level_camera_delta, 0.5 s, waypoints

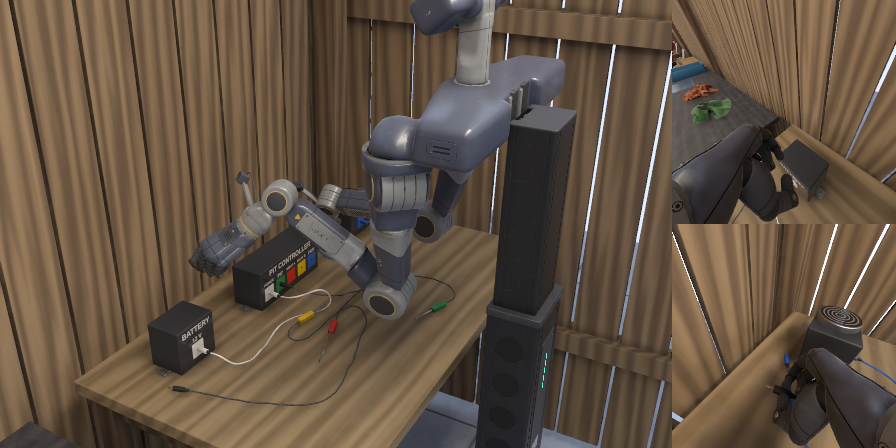R -83 1009 1984, -44 88 17, 37 0 93, 1, tips 18 35 106, 19 56 108, 7 45 63, -10 41 57, -21 41 51. L -277 806 1433, -27 88 39, 83 0 56, 12, tips 18 -28 106, 18 -66 108, 6 -44 74, -9 -40 66, -21 -39 60. Base. Camera 1048, 0 44 90, 100 1 0

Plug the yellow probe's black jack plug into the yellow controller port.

R603470437500501500499t501507496i502491494m500500500r499502499l500500500 L500500500500500500501t500500500m500500500r500500500l500500500 B500500500
